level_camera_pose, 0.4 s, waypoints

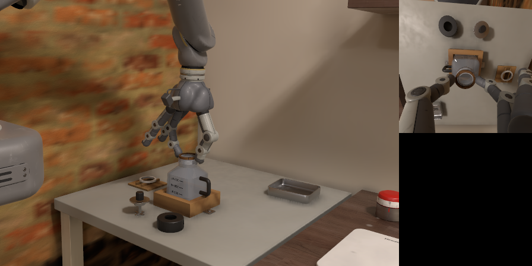R -18 278 1068, -2 100 2, -78 -3 63, 45, tips 0 -35 176, 30 116 164, 0 33 178, -30 118 162. Base. Camera 420, 1 21 98, 100 -3 0
R495570517498600502422497563045t500500500i500500500m500500500r500500500 B500500500

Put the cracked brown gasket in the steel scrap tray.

R500561518498600502422497563038t500503499i500499500m500498499r500498502
